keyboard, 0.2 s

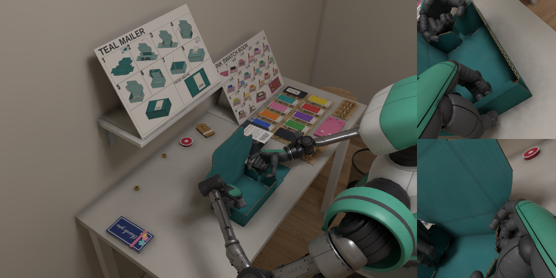R 167 1049 1045, -56 34 -75, -79 3 61, 44, tips 15 4 112, 15 82 113, 6 44 74, -10 40 66, -21 39 60. L 64 1077 886, -4 100 -5, -60 -6 -80, 13, tips 15 -35 123, 23 -63 124, 6 -63 124, -10 -44 58, -21 -40 53. Base. Camera 1112, -1 64 76, 100 1 0

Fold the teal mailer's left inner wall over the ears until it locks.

R> z3 L> a2 r1 s3 i4 l2 x13 thumb 0 -1 -2 index 0 2 -1 middle -1 2 -1 ring 0 0 -1 little 0 -1 -1
